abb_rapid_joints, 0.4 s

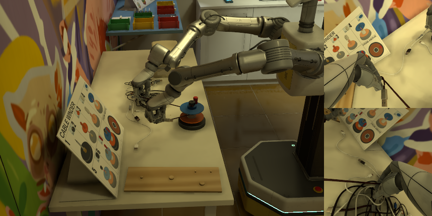R joints 101 20 -101 63 89 -40 42, 814 91 37, 0 0 -100, 87 49 0, 0, tips 19 47 122, 20 56 124, 7 48 68, -11 47 60. L joints 107 70 -120 78 -80 38 -145, 742 363 77, 0 -1 -100, -99 -10 0, 0, tips 19 -49 123, 19 -61 124, 7 -49 68, -11 -46 60. Torso joints 479. Base. Camera 708 1553 838, 1 -86 -50, -100 1 -3
T_ROB_R: MoveAbsJ [100.8,20.1,-101.1,62.8,88.6,-39.8,41.8], vmax, fine, tool0;
T_ROB_R: g_MoveTo 0.0;
T_ROB_R: Set_thumb [19.1,47.0,122.2];
T_ROB_R: Set_index [19.6,56.0,124.0];
T_ROB_R: Set_middle [6.9,48.3,68.0];
T_ROB_R: Set_ring [-11.1,47.0,60.0];
T_ROB_L: MoveAbsJ [107.4,69.5,-120.1,77.5,-80.2,38.2,-144.9], vmax, fine, tool0;
T_ROB_L: g_MoveTo 0.0;
T_ROB_L: Set_thumb [19.3,-48.5,122.9];
T_ROB_L: Set_index [19.0,-61.1,124.0];
T_ROB_L: Set_middle [6.9,-48.5,67.8];
T_ROB_L: Set_ring [-10.9,-46.2,60.2];
Set_torso [479.1];
Set_base [0.0,0.0,0.0];

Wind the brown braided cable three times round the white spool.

T_ROB_R: MoveAbsJ [100.8,20.1,-101.0,62.8,88.6,-39.8,41.7], vmax, fine, tool0;
T_ROB_R: Set_thumb [22.8,73.8,106.9];
T_ROB_R: Set_index [25.3,30.2,105.4];
T_ROB_R: Set_ring [-11.0,47.1,60.0];
T_ROB_L: MoveAbsJ [111.2,59.1,-121.5,77.1,-83.1,39.7,-132.4], vmax, fine, tool0;
T_ROB_L: g_MoveTo 0.2;
T_ROB_L: Set_thumb [23.1,-75.9,106.0];
T_ROB_L: Set_index [24.8,-35.8,106.2];
T_ROB_L: Set_middle [6.9,-48.1,68.1];
T_ROB_L: Set_ring [-10.8,-45.5,60.8];
